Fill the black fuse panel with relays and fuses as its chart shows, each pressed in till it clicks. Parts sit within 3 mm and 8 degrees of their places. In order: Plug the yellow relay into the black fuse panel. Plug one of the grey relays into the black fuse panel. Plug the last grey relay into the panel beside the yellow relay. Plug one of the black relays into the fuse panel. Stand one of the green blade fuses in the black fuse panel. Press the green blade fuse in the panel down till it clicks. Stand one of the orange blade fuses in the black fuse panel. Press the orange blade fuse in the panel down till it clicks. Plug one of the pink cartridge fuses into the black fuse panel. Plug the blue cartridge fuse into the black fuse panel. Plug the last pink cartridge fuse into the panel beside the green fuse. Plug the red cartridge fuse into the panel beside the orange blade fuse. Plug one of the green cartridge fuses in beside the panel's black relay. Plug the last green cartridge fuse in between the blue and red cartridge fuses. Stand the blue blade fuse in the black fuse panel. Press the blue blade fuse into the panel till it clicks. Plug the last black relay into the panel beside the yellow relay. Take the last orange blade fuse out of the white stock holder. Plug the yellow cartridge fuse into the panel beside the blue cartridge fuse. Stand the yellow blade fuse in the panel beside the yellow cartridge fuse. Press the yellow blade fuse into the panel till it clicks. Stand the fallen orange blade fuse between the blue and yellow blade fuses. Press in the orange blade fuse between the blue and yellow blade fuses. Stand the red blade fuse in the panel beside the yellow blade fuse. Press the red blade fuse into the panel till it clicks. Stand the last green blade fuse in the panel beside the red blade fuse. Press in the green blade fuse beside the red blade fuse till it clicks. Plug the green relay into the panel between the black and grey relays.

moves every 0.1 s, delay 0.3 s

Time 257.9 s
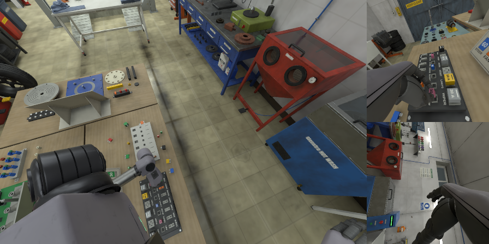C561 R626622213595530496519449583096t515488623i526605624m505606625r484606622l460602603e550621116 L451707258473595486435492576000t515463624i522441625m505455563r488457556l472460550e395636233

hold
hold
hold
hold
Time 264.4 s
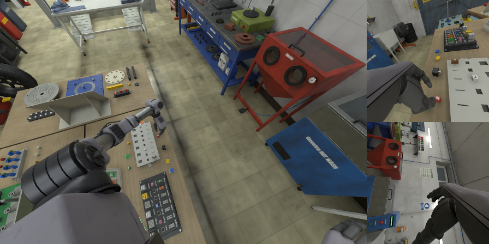C561 R626622213595530497519449583096t515488623i526605624m505606625r484606622l460602603e550621116 L453709345474595482425492565012t515472624i522434625m505457574r489460566l473462559e415633307

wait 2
L500500500500496500500
L499500501500491500500
L497500501501487500500
L498500501501483500500
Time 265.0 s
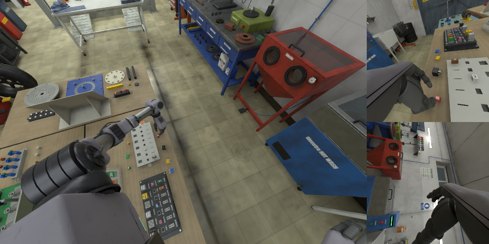C561 R626622213595530497519448583096t515488623i526605624m505606625r484606622l460602603e550621116 L453709345474595482425492565012t515472624i522434625m505457574r489460566l473462559e415633307

L498500501501482501500
L498500501501481500500
L497500501501481500500
L497501501501481500500
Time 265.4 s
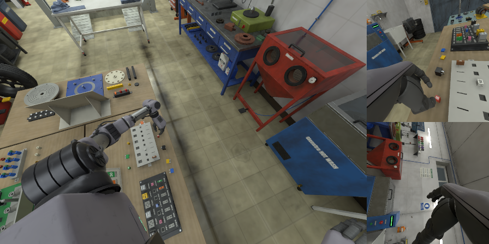C561 R626622213595530497519448583096t515488623i526605624m505606625r484606622l460602603e550621116 L452709346477595479415491551012t515472624i522434625m505457574r489460566l473462559e409631306

L498500501500481500500
L497500501500482500500
L496500501501482500500
L497500501501481500500
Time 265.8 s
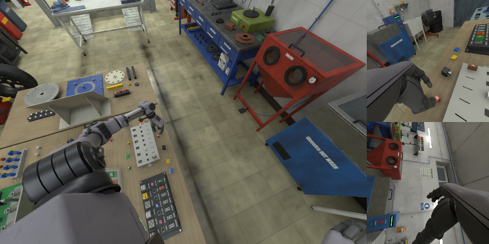C561 R626622213595530497519448583096t515488623i526605624m505606625r484606622l460602603e550621116 L452710346482595474404489526012t515472624i522434625m505457574r489460566l473462559e401627305

L497500501500481499500
L496500501500481499500
L496500501500482499500
L496500501500482499500
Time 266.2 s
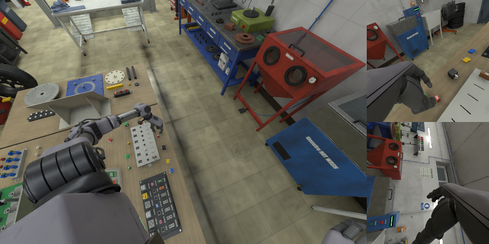C561 R626622213595530497519449584096t515488623i526605624m505606625r484606622l460602603e550621116 L451709346489595471401489500012t515472624i522434625m505457574r489460566l473462559e393622304

L496500501500482498500
L495500501500483498500
L496500501500486498500
L498499501500490499500
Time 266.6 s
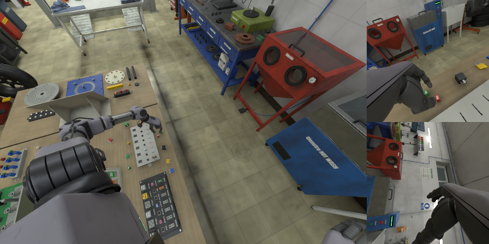C561 R626622213595530497519448583096t515488623i526605624m505606625r484606622l460602603e550621116 L450709347499595469404490473012t515472624i522434625m505457574r489460566l473462559e387616303

hold
hold
hold
hold
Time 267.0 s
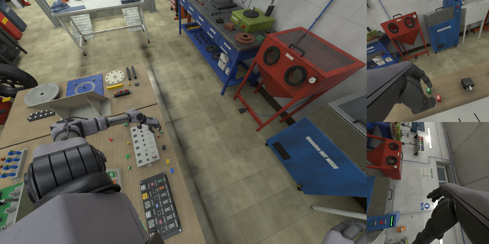C561 R626622213595530497519448583096t515488623i526605624m505606625r484606622l460602603e550621116 L448709347507595469411492455012t515472624i522434625m505457574r489460566l473462559e382612302

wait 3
L501511494500499500500
L502520490500498500500
L503525491
L501523497
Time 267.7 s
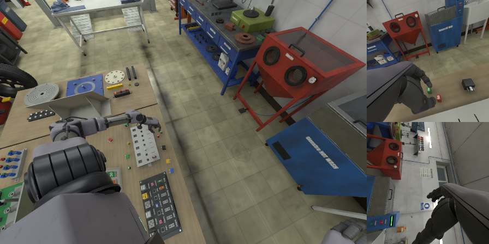C561 R626622213595530497519448583096t515488623i526605624m505606625r484606622l460602603e550621116 L448709347508595470412492453012t515472624i522434625m505457574r489460566l473462559e382612302

L500518500
L499513500
L500508500
L500505500
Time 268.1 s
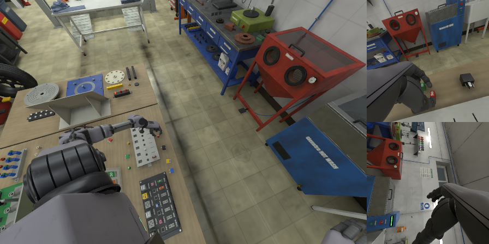C561 R626622213595530496519448583096t515488623i526605624m505606625r484606622l460602603e550621116 L449719344508595469413492451012t515472624i522434625m505457574r489460566l473462559e386622296

hold
hold
hold
Lt500498501i500502501
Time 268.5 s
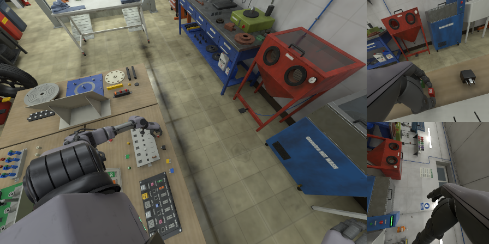C561 R626622213595530496519448583096t515488623i526605624m505606625r484606622l460602603e550621116 L449722344508595469413492451012t515472624i522434625m505457574r489460566l473462559e389625294

Lt500497501i500503501
Lt500496500i500505500
Lt500495500i500507500
Lt500495500i500507500
Lt500496500i500506500
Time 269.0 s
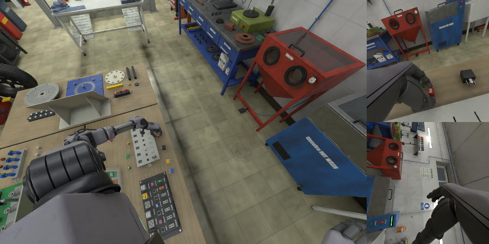C561 R626622213595530497519448583096t515488623i526605624m505606625r484606622l460602603e550621116 L449722344508595469413492451009t515470625i522436626m505457574r489460566l473462559e389626294

Lt500498499i500504498
Lt500493498i499508497m500500499r500500499l500500499
Lt501489496i499511495m500500497r500500497l500500497
Lt502487496i499511496
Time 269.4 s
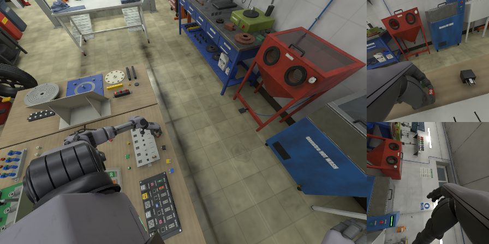C561 R626622213595530497519448583096t515488623i526605624m505606625r484606622l460602603e550621116 L449722344508595470413492451003t515467625i521442627m505457574r489460566l473462559e389625294

Li499512496m500500497r500500497l500500498
L500498500m500500497r500500497l500500498
L500490501m500500497l500500498
L500479501m500500497r500500497l500500498
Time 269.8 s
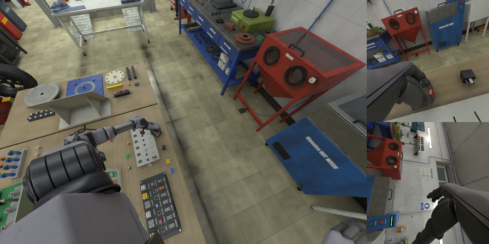C561 R626622213595530497519448583096t515488623i526605624m505606625r484606622l460602603e550621116 L449722344508595470413492451001t514466624i521443626m505457571r489460563l473462556e389625294

L499469501
L499464500m500500497r500499497l500499498
L500470499
L501485499m500500497l500499498
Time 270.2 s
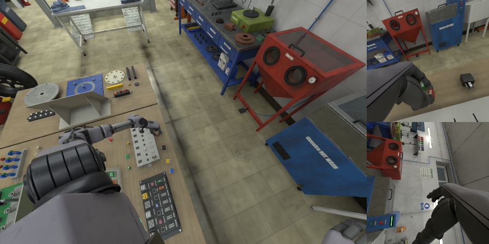C561 R626622213595530497519448583096t515488623i526605624m505606625r484606622l460602603e550621116 L449716345508595470413492451001t514466624i521443626m505456567r489460559l473462554e386622296

L501497499t503488496m500499498r500499499
hold
Li499512495m500499499r500499499l500499499
B497497500
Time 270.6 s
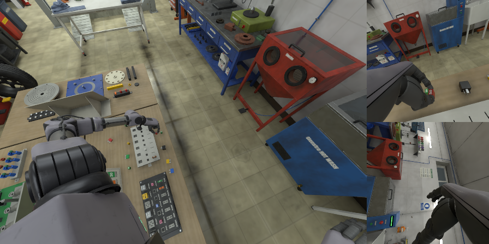C561 R626622213595530497519448583096t515488623i526605624m505606625r484606622l460602603e550621115 L449707344508595470413492451001t514466624i521443626m505456564r488459557l473461552e380609302

B489489500
B478478499
B468468499
B461462498
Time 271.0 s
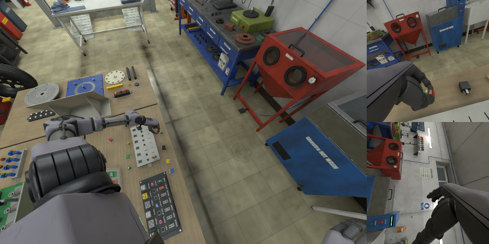C561 R626622213595530497519448583096t515488623i526605624m505606625r484606622l460602603e550621115 L449706344508595470413492451002t514466624i521443626m505455563r488458556l472460551e380609302

B458459498
B461462498
B467468499
B476476500
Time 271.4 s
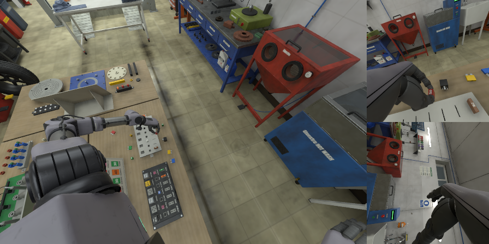C561 R627625214595530497519448584096t515488623i526605624m505606625r484606622l460602603e552624118 L449709343508595470413492451002t514466624i521443626m505455563r488458556l472460551e380612303

B487487500
Lt504488497r500499500l500499500
hold
hold
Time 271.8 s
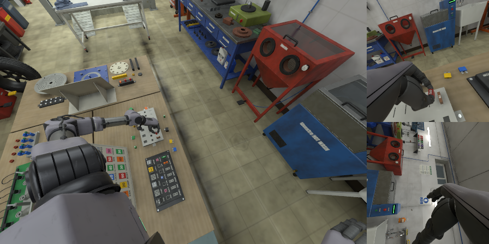C561 R626623207595530497519449584096t515488623i526605624m505606625r484606622l460602603e550622111 L449708337508595469413492451002t514466624i521443626m505455563r488458556l472460551e380610296

hold
hold
hold
L502499493500504501500t503485495i499514494
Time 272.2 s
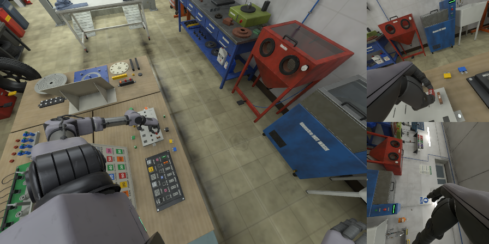C560 R627623216595530498518448584096t515488623i526605624m505606625r484606622l460602603e553622117 L449708344509595470414492450002t515466624i521443626m505455563r488457556l472459551e380610301

L505499486500509501500t503483494i499517493
L507498479500514501500t503482494
L508498474500518501500
L508497471499520502500
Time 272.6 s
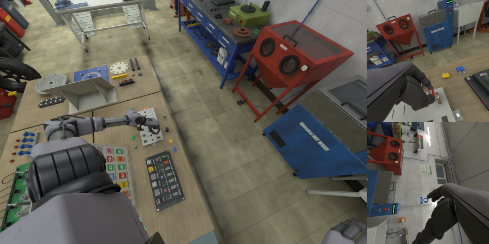C560 R627623216595530498518448584096t515488623i526605624m505606625r484606622l460602603e553622117 L449707342507595469412491453002t515466624i521443626m505455563r488457556l472459551e380610300

L508497471499519502500
L508496471499519501500
L508496471499519501500
L508496470499520500500
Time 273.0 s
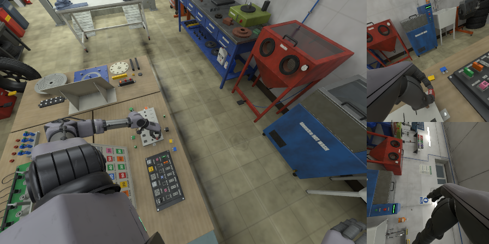C560 R627623216595530498518449584096t515488623i526605624m505606625r484606622l460602603e553622117 L452707333498595469404490474001t515465624i521443626m505455563r488457556l472459551e380611299

L507497471499519500500
L505496470499520500500
L506496470500520500500
L506496470500519500500
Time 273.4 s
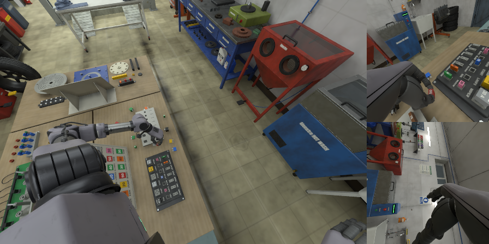C560 R627623216595530498518448584096t515488623i526605624m505606625r484606622l460602603e553622117 L455705321488595470401488501001t514465624i521443626m505455563r488457556l472459551e381615295

L505497471499519500500
L504497471499519500500
L505498471499519499500
L504499470499519499500
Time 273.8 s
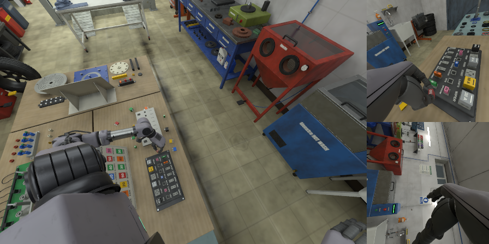C560 R627623216595530498518449584096t515488623i526605624m505606625r484606622l460602603e553622117 L457704308480595475405488529001t514465624i521443626m505455563r488457556l472459551e383622289

L504502470499519499500
L502508472499517499500
L502512477499515499500
L502516486500510500500
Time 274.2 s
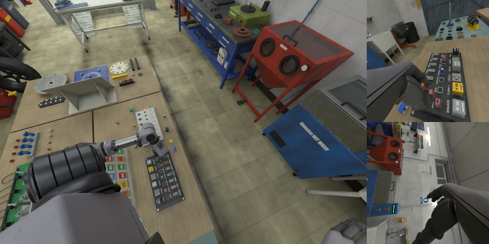C560 R627623216595530498518448584096t515488623i526605624m505606625r484606622l460602603e553622117 L459703294475595481419490558001t514465624i521443626m505455563r488457556l472459551e388632278

L501517495500504500500
L500516499
L499512501
L500507500
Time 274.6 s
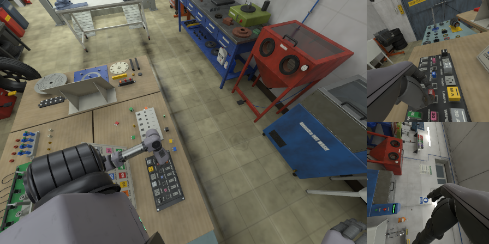C560 R627623215595530498518449584096t515488623i526605624m505606625r484606622l460602603e553622117 L460707287473595485430491571001t514465624i521443626m505455563r488457556l472459551e397641265

Lt505483494
hold
hold
hold
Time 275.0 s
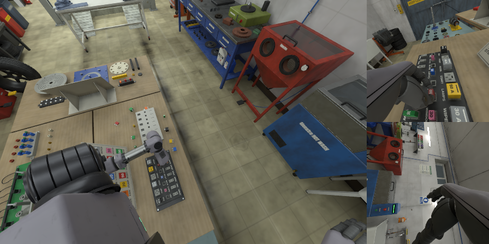C560 R627623216595530498518448584096t515488623i526605624m505606625r484606622l460602603e553622117 L460713286473595485431492571001t514465624i521443626m505455563r488457556l472459551e400643263

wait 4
L500500501
hold
hold
hold
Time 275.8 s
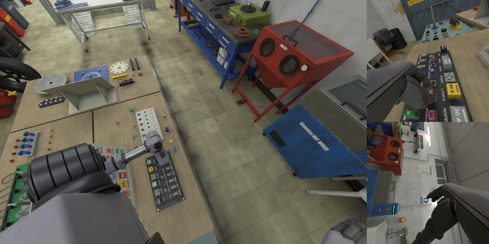C560 R627623216595530498518449584096t515488623i526605624m505606625r484606622l460602603e553622117 L459713286473595485431491571002t515465624i521443626m505455563r488457556l472459551e400643263

L500500501497502499500
L500500502495505498500
L501500503496504499500
L501501501
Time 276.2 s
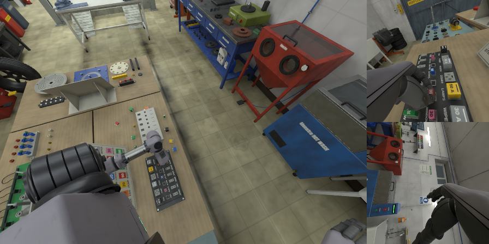C560 R627623215595530498518449584096t515488623i526605624m505606625r484606622l460602603e553622117 L459713287473595485431492572002t515465624i521443626m505455563r488457556l472459551e400643263

L500503499
L500503500
L500503500
L500503500
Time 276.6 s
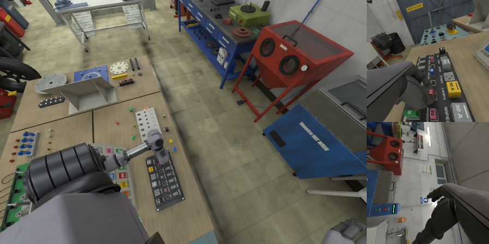C560 R628623216595530498518448584096t515488623i526605624m505606625r484606622l460602603e553622117 L460713287474595481434496575002t515465624i521443626m505455563r488457556l472459551e401644266

L499504500
L499503500
hold
hold
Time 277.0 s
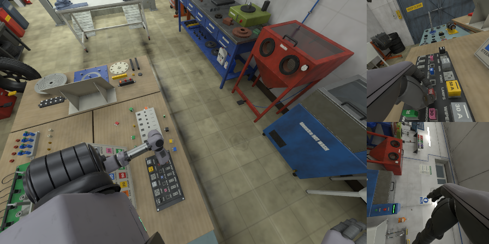C560 R627623216595530498518448584096t515488623i526605624m505606625r484606622l460602603e553622117 L460714287474595481434496575001t516465624i521443626m505455563r488457556l472459551e402644265

L499503500500499500500t504475489i498525487
L498504500500498500500t505470486i498530483
L498505499t505470486
L498505499i498530483
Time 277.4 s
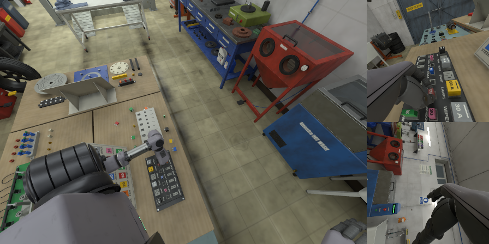C560 R628623216595530498518448584096t515488623i526605624m505606625r484606622l460602603e553622117 L460715287474595481434496575001t516465624i521443626m505455563r488457556l472459551e402644265

L499506499
hold
L499505499
L498505499
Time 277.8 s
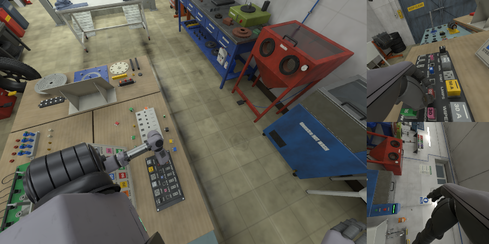C560 R627623216595530498518448584096t515488623i526605624m505606625r484606622l460602603e553622117 L459715287474595481432496574000t514464624i521443625m505455563r488457556l472459551e402644265

hold
hold
L498505498500497500500
L498505498500495500500
L498506498500496500500
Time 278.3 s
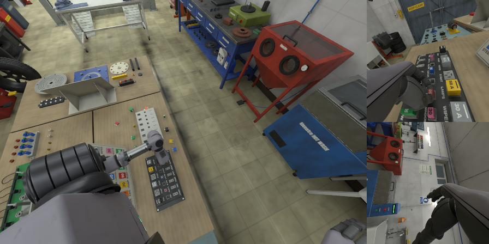C560 R627623216595530498518448584096t515488623i526605624m505606625r484606622l460602603e553622117 L459715287474595481432497574000t514464624i521444625m505455563r488457556l472459551e402644265

L498506498
hold
L497506498t509470486i498529484
L497507498
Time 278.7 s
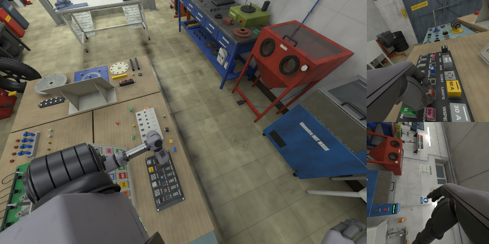C560 R627623216595530498518448584096t515488623i526605624m505606625r484606622l460602603e553622117 L459716287475595479429497570000t513465624i521444625m505455563r488457556l472459551e401643265

hold
L498505498
hold
hold
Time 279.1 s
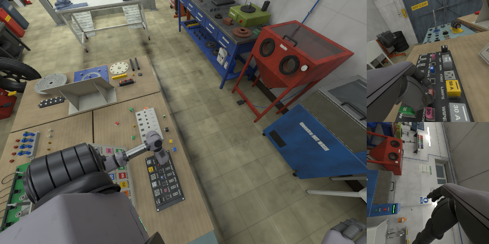C560 R628623216595530498518448584096t515488623i526605624m505606625r484606622l460602603e553622117 L459716287475595479429497570000t514465624i521444625m505455563r488457556l472459551e400643265

L498503499t505484494i499516493
L499502499t501500500i500501500
L499501500t500501500i500499500
L500500500
L500499500t500500499i500500499
L500497500t500501500i500500499
L500487500t500504500i500496500
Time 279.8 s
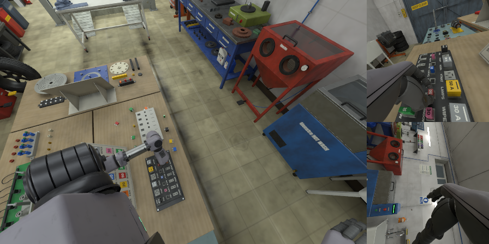C560 R628623216595530498518448584096t515488623i526605624m505606625r484606622l460602603e553622117 L459716287475595479429497570003t513467624i521442626m505455563r488457556l472459551e401643265

L498477502t501504500
L488474511500502501500m500500501r500501501l500500501
L477476522500504501500i500498500m500501505r500502505l500501504
L467484530499506501500t501502501i500497500m500501506r500503506l501503505
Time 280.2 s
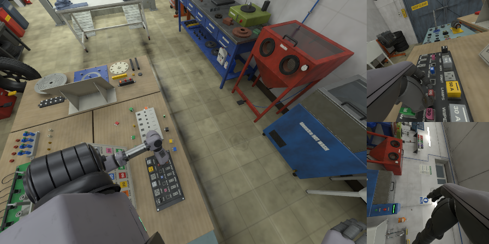C560 R628623215595530498518449584096t515488623i526605624m505606625r484606622l460602603e553622117 L459714287475595479429497570006t513468624i522440625m505455563r488457556l472459551e399642266

L462493534499506501500m500500506r500502506l501502506
L459501535500506501500m500500506r500501505
L458505533501506501500m500500505l500500503
L457508532501505500500r500500502
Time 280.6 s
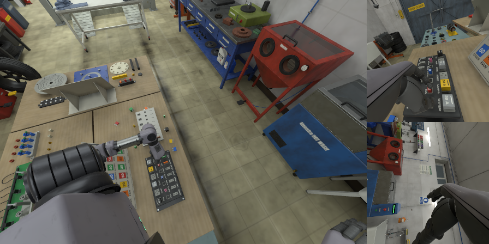C560 R627623216595530498518448584096t515488623i526605624m505606625r484606622l460602603e553622117 L451705294473594481433496574011t514472624i522436625m505456567r488459560l473461554e388631280

L456509532502504500500r500500501
L457509530502504500500m500500501
L459509527502504500500
L468507522502503500500
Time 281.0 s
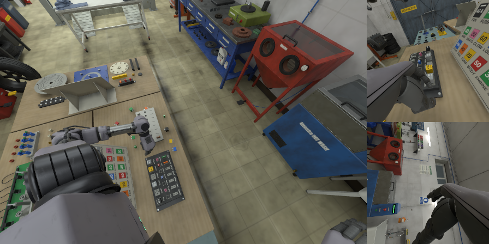C560 R628623215595530498518449584096t515488623i526605624m505606625r484606622l460602603e553622117 L433706309471594484439495579013t515473625i522435626m505456573r489460565l473462559e382618294

L476505517502503500500
L488502508
hold
hold
